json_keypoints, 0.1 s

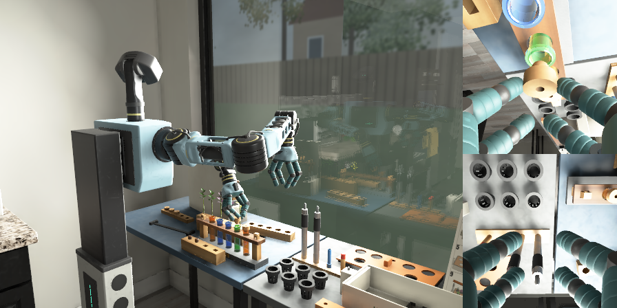R 383 -419 340, 0 1 -100, 0 100 1, 28, tips 18 -23 131, 19 22 131, -19 22 131, -19 -22 131. L 352 -221 177, -13 -48 -87, 97 -26 -1, 25, tips 18 20 131, 19 -21 131, -19 -12 129, -19 11 129. Base. Camera -636 -1184 673, 69 70 -18, 71 -71 -2
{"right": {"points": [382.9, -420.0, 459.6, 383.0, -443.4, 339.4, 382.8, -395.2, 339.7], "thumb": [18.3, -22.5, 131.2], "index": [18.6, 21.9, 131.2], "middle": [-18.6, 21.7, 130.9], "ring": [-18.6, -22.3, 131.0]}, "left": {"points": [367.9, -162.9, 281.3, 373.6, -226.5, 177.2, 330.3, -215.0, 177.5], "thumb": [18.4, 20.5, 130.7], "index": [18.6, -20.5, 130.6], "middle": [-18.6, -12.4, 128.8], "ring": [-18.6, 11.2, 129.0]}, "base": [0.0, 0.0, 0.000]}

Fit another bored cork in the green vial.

{"right": {"points": [383.0, -419.5, 459.6, 383.1, -443.2, 339.5, 382.9, -394.5, 339.8], "thumb": [18.1, -22.7, 131.2], "index": [18.6, 22.0, 131.1], "middle": [-18.6, 22.2, 130.8], "ring": [-18.6, -22.9, 131.1]}, "left": {"points": [367.2, -163.5, 273.7, 366.7, -225.0, 169.5, 337.3, -217.2, 169.5], "thumb": [18.4, 16.3, 129.1], "index": [18.6, -13.0, 128.4], "middle": [-18.6, -12.8, 128.2], "ring": [-18.6, 11.1, 129.0]}, "base": [0.1, 0.0, 0.000]}
